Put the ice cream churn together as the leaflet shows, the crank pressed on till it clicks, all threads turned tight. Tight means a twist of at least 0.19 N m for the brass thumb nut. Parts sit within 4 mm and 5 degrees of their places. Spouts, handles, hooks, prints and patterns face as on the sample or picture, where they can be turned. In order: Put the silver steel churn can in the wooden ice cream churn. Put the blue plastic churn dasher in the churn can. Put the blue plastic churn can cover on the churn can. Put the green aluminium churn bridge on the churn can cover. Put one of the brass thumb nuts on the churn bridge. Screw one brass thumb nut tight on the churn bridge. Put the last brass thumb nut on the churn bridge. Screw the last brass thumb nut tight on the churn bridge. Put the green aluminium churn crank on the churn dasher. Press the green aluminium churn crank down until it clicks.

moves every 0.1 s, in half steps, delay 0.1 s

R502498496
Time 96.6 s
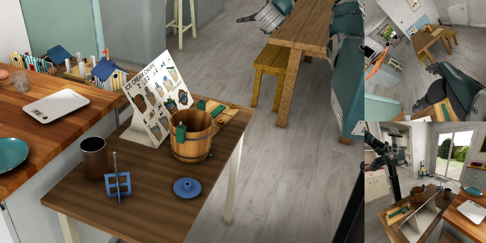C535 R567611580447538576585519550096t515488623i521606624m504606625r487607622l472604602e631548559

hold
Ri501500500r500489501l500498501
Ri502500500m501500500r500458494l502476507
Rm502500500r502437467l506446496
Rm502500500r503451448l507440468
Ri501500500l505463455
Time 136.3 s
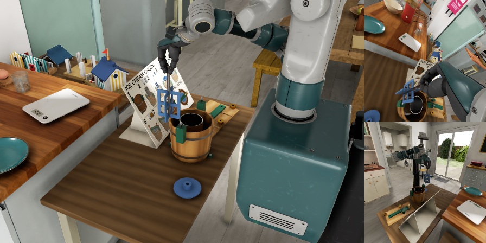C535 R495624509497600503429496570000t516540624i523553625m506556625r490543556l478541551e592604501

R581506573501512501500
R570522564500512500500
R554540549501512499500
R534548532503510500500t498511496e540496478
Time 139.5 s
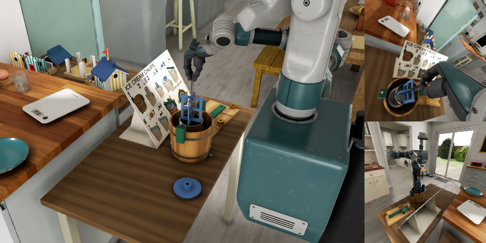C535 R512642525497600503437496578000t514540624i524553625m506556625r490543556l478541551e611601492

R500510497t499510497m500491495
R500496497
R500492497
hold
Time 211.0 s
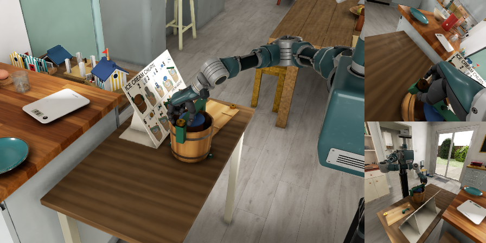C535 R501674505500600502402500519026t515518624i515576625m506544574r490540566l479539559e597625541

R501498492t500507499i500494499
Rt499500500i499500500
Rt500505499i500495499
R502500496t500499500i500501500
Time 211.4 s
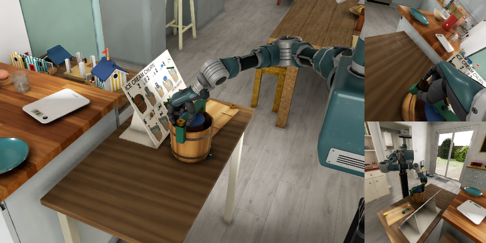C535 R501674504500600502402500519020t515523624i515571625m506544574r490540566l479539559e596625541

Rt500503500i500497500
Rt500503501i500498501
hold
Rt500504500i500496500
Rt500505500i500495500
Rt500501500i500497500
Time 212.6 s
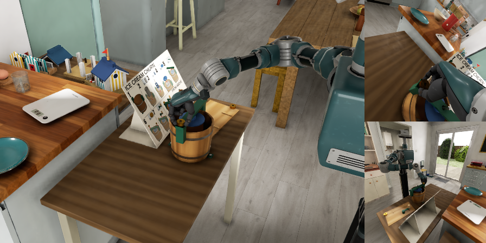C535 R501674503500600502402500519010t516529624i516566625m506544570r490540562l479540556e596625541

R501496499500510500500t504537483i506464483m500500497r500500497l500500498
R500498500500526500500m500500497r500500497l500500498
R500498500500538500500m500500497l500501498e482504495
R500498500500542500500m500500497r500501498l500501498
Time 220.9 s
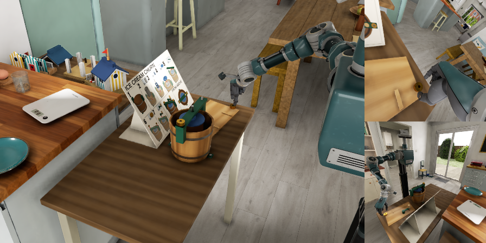C535 R564711603500600501493499600025t515519624i515575625m507543574r490541566l479539559e627615545

R502528496
R502522496
R503514497
R501506499
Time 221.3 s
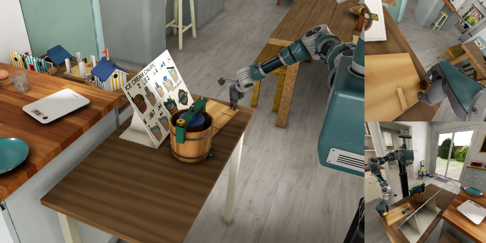C535 R564717603500600501493499600025t515519624i515575625m507543574r490541566l479539559e624618545

hold
hold
hold
R502498496t500505500i500496500
hold
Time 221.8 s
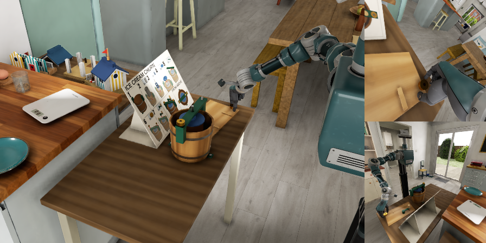C535 R564718603500600501493499600025t515519624i515575625m507543574r490541566l479539559e623619545

Ri500496500
Rt500504500i500496500
Ri500496500
Rt500504500i500496500
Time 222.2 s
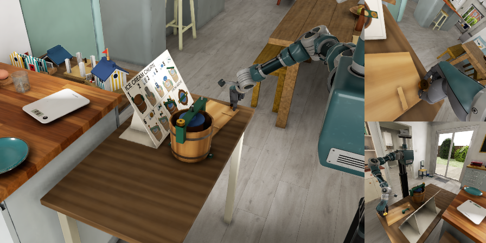C535 R564718603500600501493499600016t515525624i515569625m507543574r490541566l479539559e623619545

Rt500504500i500496500
Rt500504500i500495500
Rt500503499i500497499
Rt501508498i501492498m500500498r500500498l500500499
Rt501513496i502488496m500500497r500500497l500500497
Rt501514496i502487496m500500497
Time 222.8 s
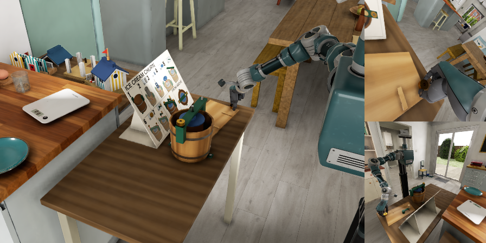C535 R564718603500600501493499600012t515527624i515566625m507544573r490541565l479539559e623619545

Rt501514496i502486496m500500497r500500497l501501497
Rm500500497r500500497
Rm500500497l501501498
Rm500500497r500500497l500500498
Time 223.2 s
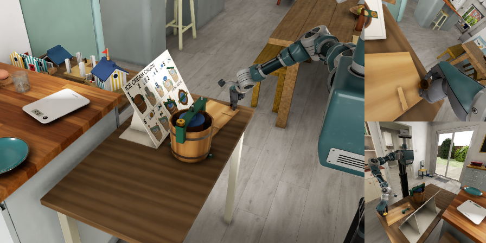C535 R564718603500600501493499600011t515528624i515565625m507544568r490540561l479540555e623619545

hold
R500492497m500500497r500501497l500500498
R500484497
R500466497500498500500
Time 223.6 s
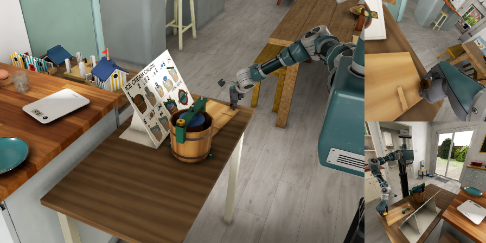C535 R564718603500600501493499600011t515528624i515565625m507544565r490541558l479540553e624619545

R501446499500496500500m500501498r500501498l500501499
R499424496500490500500
R494408487500482500500
R482406471500476500500
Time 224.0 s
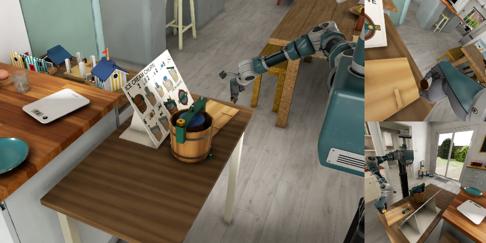C535 R564704602500600501486499599012t515528624i515565625m507545563r490542556l478541551e632613545

R465416451500474500500
R452430433500472500500
R444438424500472500500e508482501
R441444421500472500500
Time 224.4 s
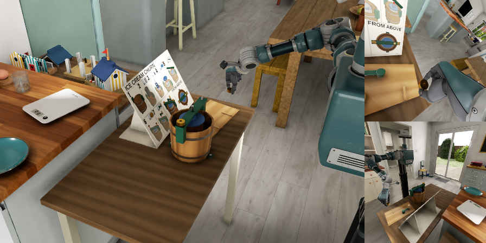C535 R555689591500600501467499594012t515528624i515565625m507545563r490542556l478541551e637609544

R441446421500474500500
R442450420500474500500
R441450419499474501500
R441452419499474501500
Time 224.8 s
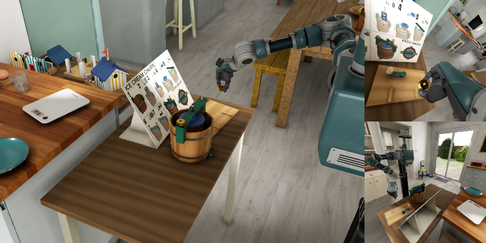C535 R544680577500600502452499588012t515528624i515565625m507545563r490542556l478541551e636607544

R441452419500474500500
R441452419500474500500
R440454417500474500500
R444462424500474500500e461488508
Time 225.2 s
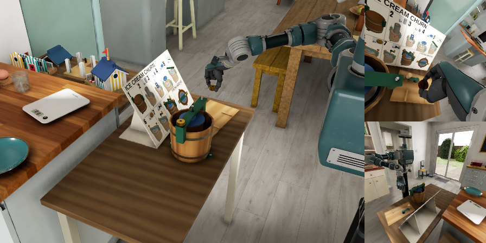C535 R531669559500600501435499576012t515528624i515565625m507545563r490542556l478541551e629607546

R453474435500476500500
R466488450499480501500
R481502469499486501500
R492508485500492500500
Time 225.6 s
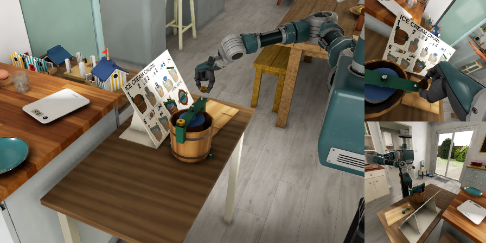C535 R523667548499600501425499566012t515528624i515565625m507545563r490542556l478541551e623605546

hold
hold
R500498497
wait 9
R500502497
R500506497
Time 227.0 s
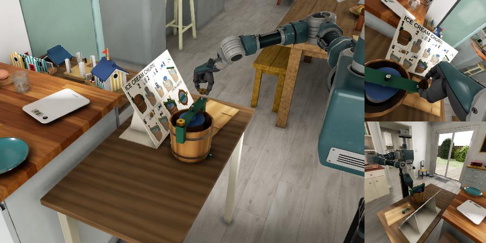C535 R523667548500600501424499565012t515528624i515565625m507545563r490542556l478541551e623606546

R500508497497500500500
R500508497
R500510497
R502510496
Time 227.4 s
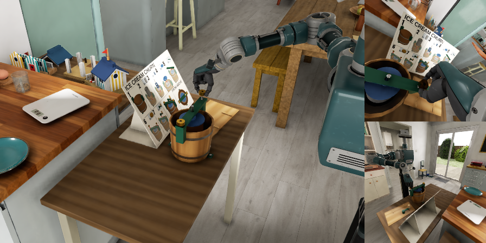C535 R522669548500600500424500565012t515528624i515565625m507545563r490542556l478541551e622606546

R502510496
R502510496
R500510497
R500508497
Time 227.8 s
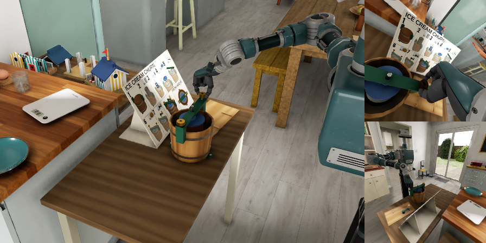C535 R522672548500600500424500565012t515528624i515565625m507545563r490542556l478541551e622607546

R500506497
R502504496
hold
hold
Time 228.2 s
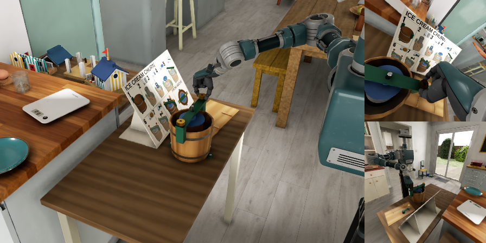C535 R522673548499600500424499565013t515527624i515566625m507545563r490542556l478541551e622607546

Rt500507499i501493499
Rt501500500i500499500
Rt500499500i500501500
Rt500498500i500501500
Rt500498500i500502500
Rt500497500i500503500
Rt500493500i500507500m500499504r500499504l500499502
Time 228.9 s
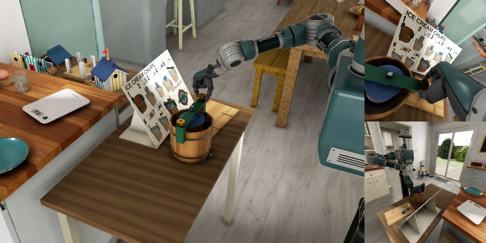C535 R522673548500600500424500565016t514525624i515568625m507545563r490542556l478541551e621607546

Rm500498507l501498505
Rm500498507r500497504
Rm499500506r500499505
Rm499501504l500500502
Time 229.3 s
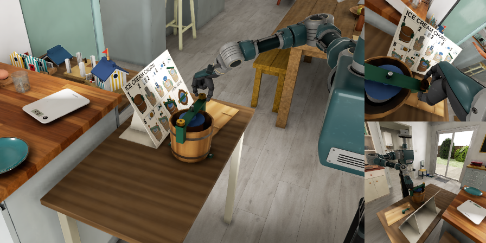C535 R522673548500600500424500565024t514519624i515575625m507542570r490540561l479539556e621607546

Rm500501503r500501503
R505498493r500500502l500500502
R512494487503500500500m500500501r500500502l500500502
R522492486
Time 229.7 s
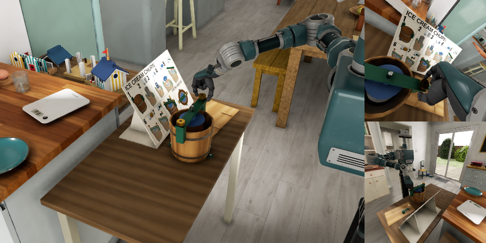C535 R523673547500600500424500565025t514519624i515575625m507543574r490540565l479539558e622607546

R530494498
R534498499
R536500492
R528500475i501494499
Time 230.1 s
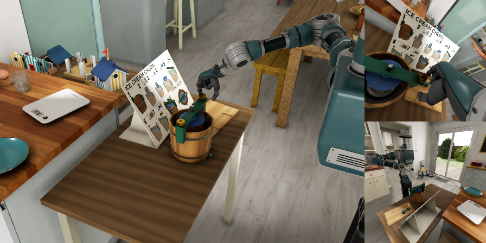C535 R529673547500600501424499565028t514519624i514580626m506543574r490540566l478539559e628607546

R515500463
R498498459i502492499
R478498460
R465498472t501500500i502499501
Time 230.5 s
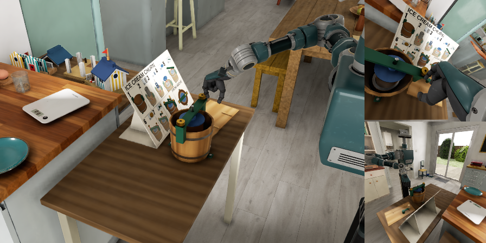C535 R531673541500600501425499566022t514519624i515569624m506543574r490540566l478539559e628607546

R461500489e464494505
R468502509i500506502
R477500526i500507501
R494500532i499507501
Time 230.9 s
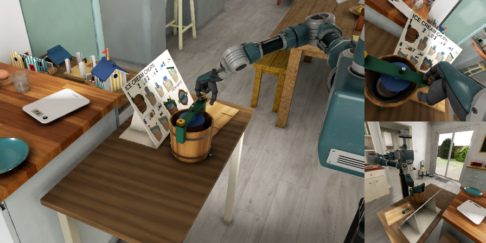C535 R524673540500600501424499565023t515519624i517570625m506543574r490540566l478539559e622607546

R508500533i499507500
R525500528i498505500
R535500515
R537500497i498498500
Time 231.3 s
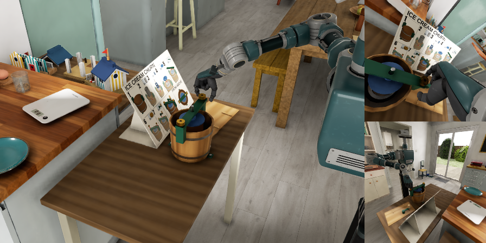C535 R526673547500600501424499565028t515519624i516580626m506543574r490540566l478539559e624607546

R531500481i499496499
R519500470i500494499
R502498460i501493500
R487498461i502494500
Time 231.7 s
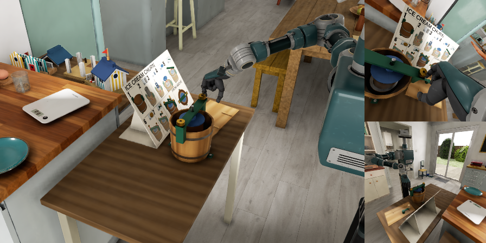C535 R532673544500600502425499566027t515519624i513579625m506543574r490540566l478539559e630607546

R469498466i502494500
R457500479
R459502502
R472502522i500506501
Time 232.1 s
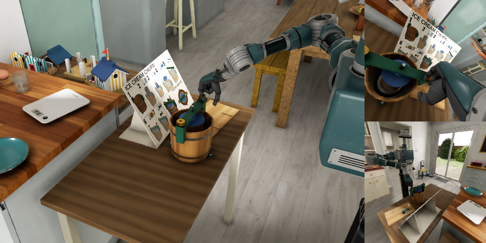C535 R525673539500600501424499565022t515519624i516569625m506543574r490540566l478539559e622607546

R488500532i500507501
R505498533i499507501
R519498531
R531500520i498501500
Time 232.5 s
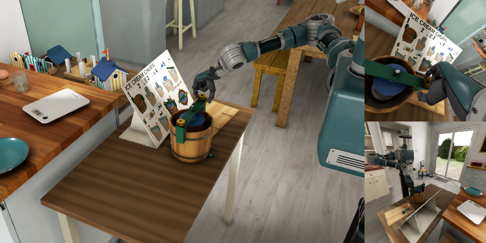C535 R524673545500600501424499565027t515519624i516578626m506543574r490540566l478539559e622607546

R537500502
R533498486i499497499
R523498472i500495499
R508498464i501493500
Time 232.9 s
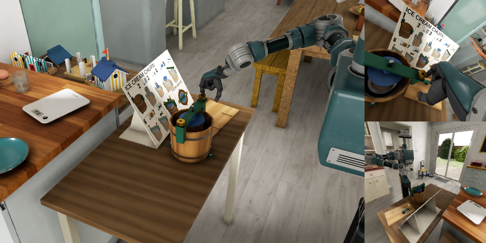C535 R531673546500600501424499565028t515519624i513581625m506543574r490540566l478539559e629607546

R493498458i502492500e484494503
R477498465i502493500
R459498469
R458500495
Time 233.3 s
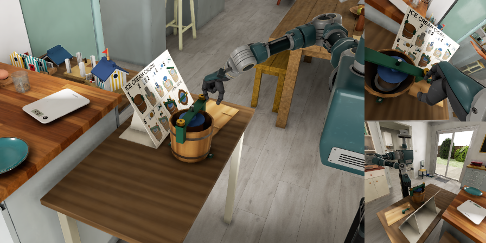C535 R529673539499600502425499566022t515519624i515568624m506543574r490540566l478539559e625607546

R466502516i501505501
R483502529i500506501
R499500533i500507501
R515498532i499507500
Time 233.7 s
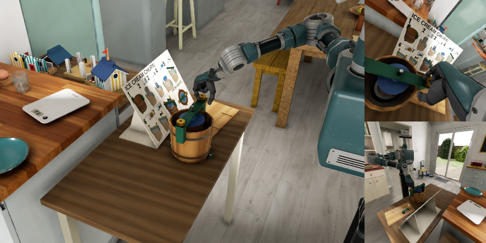C535 R523673543500600501424499565025t515519624i517574626m506543574r490540566l478539559e622607546

R528500526i498504500
R536500511i498499500
R536498492i499497500
R525498483i499495500
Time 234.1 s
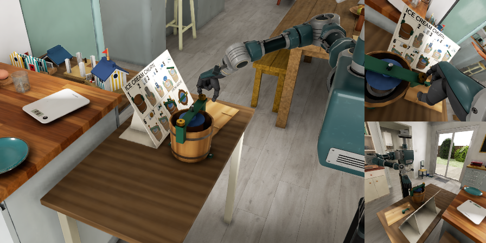C535 R529674547500600501424499565028t515519624i515581626m506543574r490540566l478539559e627607546

R512498487i500493499
Ri501493499
Ri502493499
hold
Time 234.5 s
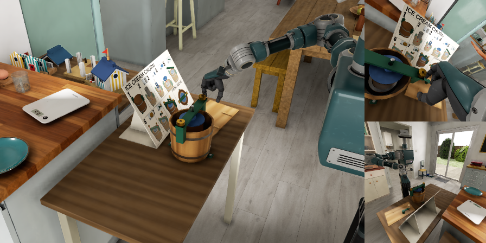C535 R531674546500600501424499566027t515519624i514577625m506543574r490540566l478539559e630607546

R499498493i501496500
R501498489i501498501
R501498483
R500498482
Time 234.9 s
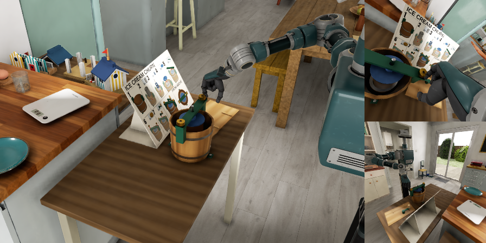C535 R532673545500600501425499566025t515519624i515573625m506543574r490540566l478539559e630607546

R497498481i501499500
R494500481i501501500
R493500483
R490500482i501504500
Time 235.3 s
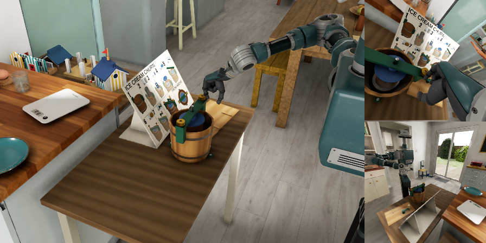C535 R532673543500600502425499566023t515519624i515571625m506543574r490540566l478539559e629607546

R488500484i501505501
R485500484i502507501
R482500486i502508501
R481502488i502510501
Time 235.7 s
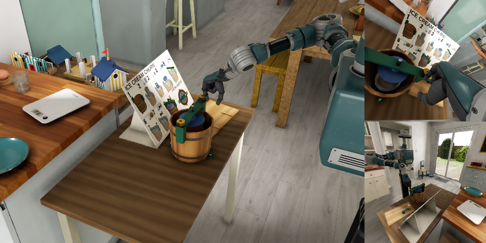C535 R531673541500600502425499566022t515519624i515569625m506543574r490540566l478539559e628607546

R479502492i501511501
R484502500i500511501
R487502503i499512501
R490502504
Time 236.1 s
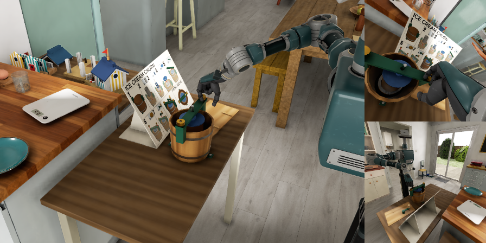C535 R527673539500600501424499565025t515519624i517575626m506543574r490540566l478539559e624608546

R491500505
R491498508i498507500
R489498512
R491500514i497507500
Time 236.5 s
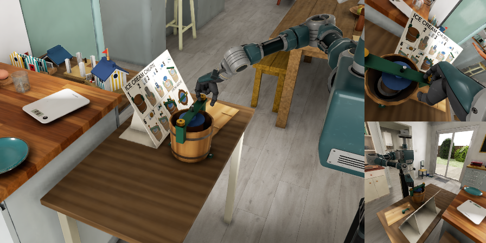C535 R525673539500600501424499565026t515519624i517576626m506543574r490540566l478539559e622608546

R495498515i497507500
R498500513
R499498511i498501500
R501498513i498500500
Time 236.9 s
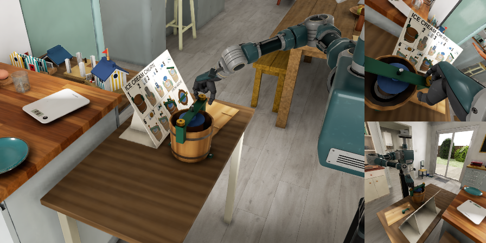C535 R523674542500600501424499565028t515519624i515580626m506543574r490540566l478539559e622608546

R503498516i498500500
R506498516i498500500
R509500513
R507498507i500497499
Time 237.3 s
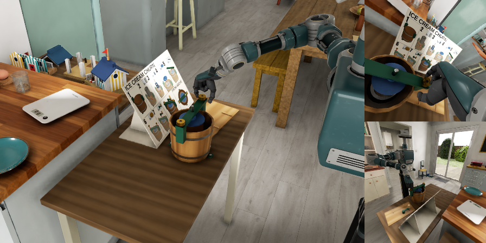C535 R524674545500600501424499565028t515519624i514580626m506543574r490540566l478539559e623608546

R508498506i501496499
R511498503i501495499
R514498504i501495500
R514500501i501494500
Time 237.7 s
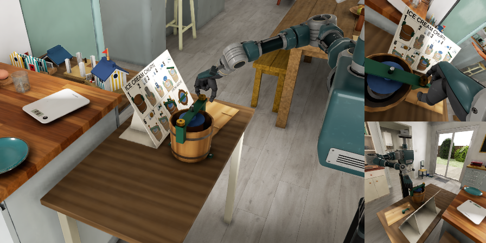C535 R526673547500600501424499565027t515519624i514579625m506543574r490540566l478539559e625608546

R513500499
R513500497i500493499
R514500495
R516500491i500491499
